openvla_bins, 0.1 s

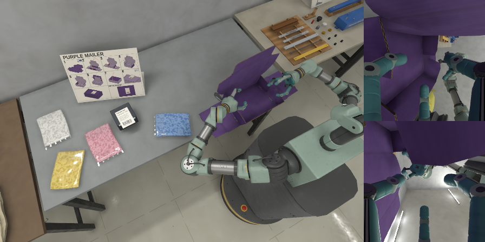R 529 -190 1234, -86 50 -8, 37 50 -79, 72, tips 0 -44 147, 38 22 147, -38 22 147. L 324 -133 1238, 64 -44 64, -4 -84 -53, 71, tips 0 45 146, 36 -20 147, -39 -22 147. Base. Camera 1978, 0 -43 -90

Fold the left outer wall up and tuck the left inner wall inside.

128 128 135 128 128 128 130 128 128 128 128 128 128 128 128 128 128 128 128 128 128 128 163 128 128 128 129 127 127 128 128 128 128 128 128
